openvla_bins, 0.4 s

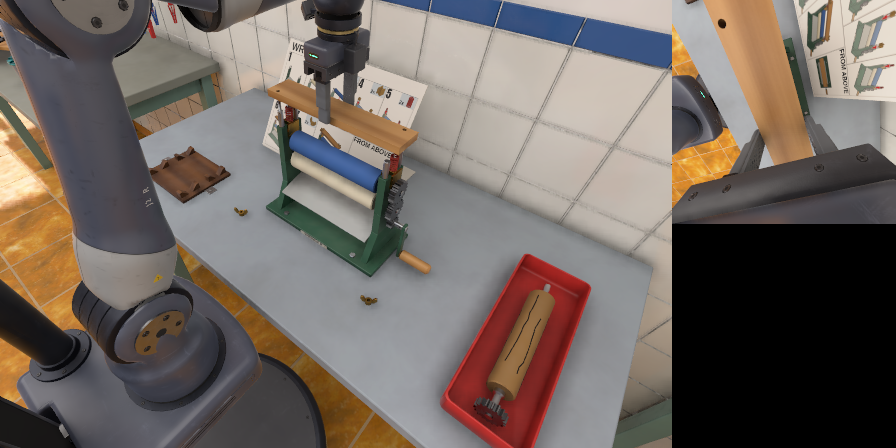R 2 -206 620, -1 68 73, 64 -56 53, 57. Camera 607, 2 -68 -73

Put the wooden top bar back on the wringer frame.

127 131 132 128 128 128 111
